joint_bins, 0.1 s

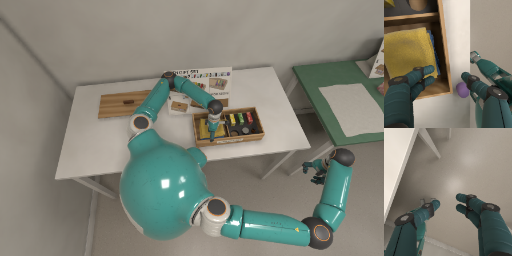R joints 80 74 -61 76 -87 94 -70, 529 -412 176, 1 1 -100, 0 -100 -1, 30, tips 0 -24 145, 12 23 147, -12 23 147. L joints 84 50 -65 120 -87 89 -48, 349 79 128, -8 -7 -99, -69 -71 11, 51, tips 0 35 145, 12 -34 146, -12 -34 146. Torso joints 476. Base. Camera -65 -248 1101, 32 39 -86, 75 -66 -2

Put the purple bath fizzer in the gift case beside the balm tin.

128 128 128 128 128 128 128 61 128 128 128 128 128 128 128 128 128 127 130 128 140 129 131 103 104 128 128 128 128 128 128 128 128 128 128 128 128 128
